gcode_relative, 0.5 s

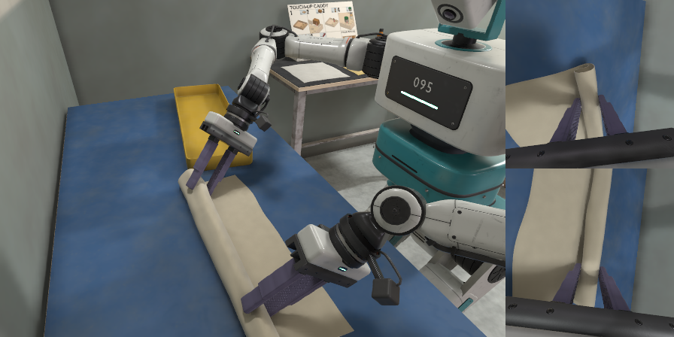R 594 -149 36, 63 27 -73, 75 1 66, 38. L 587 191 35, 64 -24 -73, 75 2 66, 38. Base. Camera 726 496 507, -32 -78 -54, -93 38 0

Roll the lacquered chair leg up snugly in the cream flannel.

T1 G91 G1 X-25.3 Y-0.3 Z10.1 A-1.1 B28.0 C0.0 S38.4
T2 G91 G1 X-18.5 Y-0.6 Z8.7 A-1.4 B27.9 C-0.7 S38.0
